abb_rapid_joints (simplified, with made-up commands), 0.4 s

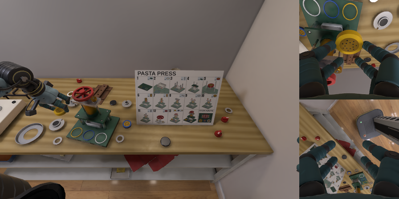R joints 113 69 -72 130 -56 114 90, 300 -238 425, 0 -1 -100, -93 36 0, 50, tips 19 -33 131, 19 33 131, -19 32 131, -19 -33 131. L joints 93 108 -95 113 -96 72 106, 384 515 227, 29 5 -96, -16 99 0, 46, tips 19 31 131, 19 -31 131, -19 -20 129, -19 20 129. Torso joints 791. Base. Head 17 46. Camera 129 25 667, 66 20 -72, 29 -96 0
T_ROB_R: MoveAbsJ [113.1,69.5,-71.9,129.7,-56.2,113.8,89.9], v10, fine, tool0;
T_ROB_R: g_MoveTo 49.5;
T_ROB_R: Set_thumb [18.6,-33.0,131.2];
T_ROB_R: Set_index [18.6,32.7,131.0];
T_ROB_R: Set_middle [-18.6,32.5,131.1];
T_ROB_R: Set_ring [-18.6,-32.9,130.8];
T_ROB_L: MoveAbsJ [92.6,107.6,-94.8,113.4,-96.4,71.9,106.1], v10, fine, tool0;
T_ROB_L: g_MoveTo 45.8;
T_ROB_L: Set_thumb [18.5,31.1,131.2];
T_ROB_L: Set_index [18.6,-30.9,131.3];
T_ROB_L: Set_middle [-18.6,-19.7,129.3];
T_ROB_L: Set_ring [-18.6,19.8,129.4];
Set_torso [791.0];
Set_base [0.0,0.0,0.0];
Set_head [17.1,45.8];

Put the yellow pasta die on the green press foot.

T_ROB_R: MoveAbsJ [113.0,69.5,-72.0,129.9,-56.3,113.7,89.9], v10, fine, tool0;
T_ROB_R: g_MoveTo 49.9;
T_ROB_R: Set_thumb [18.6,-33.4,131.2];
T_ROB_R: Set_index [18.6,32.7,130.8];
T_ROB_R: Set_middle [-18.6,32.8,131.1];
T_ROB_R: Set_ring [-18.6,-32.9,130.7];
T_ROB_L: MoveAbsJ [88.1,102.2,-111.9,106.5,-99.9,50.5,100.8], v300, fine, tool0;
T_ROB_L: g_MoveTo 30.8;
T_ROB_L: Set_thumb [18.5,23.8,130.0];
T_ROB_L: Set_index [18.6,-17.8,129.2];
T_ROB_L: Set_middle [-18.6,-18.9,129.6];
T_ROB_L: Set_ring [-18.6,18.7,129.7];
Set_base [0.1,0.1,0.0];
